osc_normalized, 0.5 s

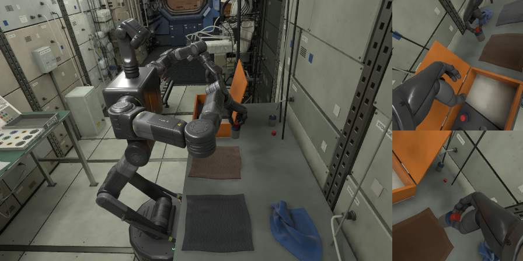R 451 -6 212, 0 0 -100, 91 43 0, 15, tips 15 30 124, 24 59 125, 5 62 125, -10 42 56, -22 41 51. L 343 289 284, 0 1 -100, -82 58 1, 41, tips 15 -19 124, 24 -75 125, 6 -75 125, -10 -40 66, -22 -39 59. Base. Camera 377 -949 797, -11 83 -55, 99 8 -7

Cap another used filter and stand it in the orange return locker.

[0.001, 0.003, 0.000, 0.000, 0.000, 0.000, 0.99, 0.000, 0.000, 0.000, 0.000, 0.000, 0.000, 0.000, 0.000, 0.000, 0.000, 0.000, 0.000, 0.000, 0.000, 0.000, 0.001, 0.003, -0.001, 0.000, 0.000, 0.000, 0.13, 0.000, 0.000, 0.000, 0.000, 0.000, 0.000, 0.000, 0.000, 0.000, 0.000, 0.000, 0.000, 0.000, 0.000, 0.000, -0.033, 0.020, 0.000]
